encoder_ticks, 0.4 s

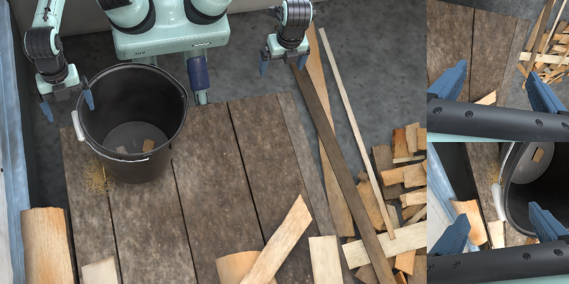R joints 4 8 -5 63 -7 84 -19, 390 -346 1076, 23 12 -96, -9 99 11, 94. L joints -21 10 -7 70 -20 95 10, 358 214 1072, 0 0 -100, 0 100 0, 94. Torso joints 238. Camera 1239 -273 2489, -43 16 -89, 22 97 7
2097,2141,1992,2759,1970,3007,1832,94,1804,2166,1965,2839,1818,3126,2159,94,238

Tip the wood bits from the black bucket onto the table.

2096,2141,1992,2760,1969,3006,1833,94,1867,2156,1933,2810,1830,3131,2061,94,238
